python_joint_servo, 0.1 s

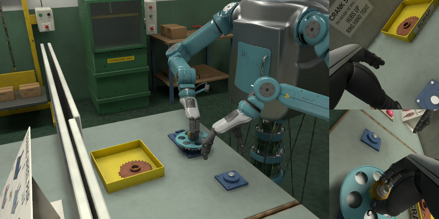R joints 58 25 -82 103 51 -53 7, 394 25 74, 1 0 -100, 33 94 0, 35, tips 15 21 124, 22 72 126, 4 70 125. L joints 12 54 -17 127 40 -71 26, 424 281 141, 0 1 -100, -97 26 0, 96, tips 15 12 123, 21 -103 125, 4 -106 126. Torso joints 359. Base. Camera 880 951 624, -34 -85 -39, -92 39 -3
right.servo_j([1.007, 0.436, -1.426, 1.801, 0.890, -0.917, 0.119])
right.gripper.move(0.035)
right.move_thumb(0.015, 0.021, 0.124)
right.move_index(0.022, 0.072, 0.126)
right.move_middle(0.004, 0.070, 0.125)
left.servo_j([0.218, 0.943, -0.298, 2.214, 0.707, -1.248, 0.448])
left.gripper.move(0.096)
left.move_thumb(0.015, 0.012, 0.123)
left.move_index(0.021, -0.103, 0.125)
left.move_middle(0.004, -0.106, 0.126)
torso.move(0.359)
base.move(0.000, 0.000, 0.000)

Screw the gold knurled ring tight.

right.servo_j([0.852, 0.375, -1.342, 1.911, 0.423, -1.193, 0.704])
right.gripper.move(0.020)
right.move_thumb(0.018, 0.041, 0.119)
right.move_index(0.021, 0.056, 0.122)
right.move_middle(0.005, 0.064, 0.123)
left.move_index(0.021, -0.106, 0.124)
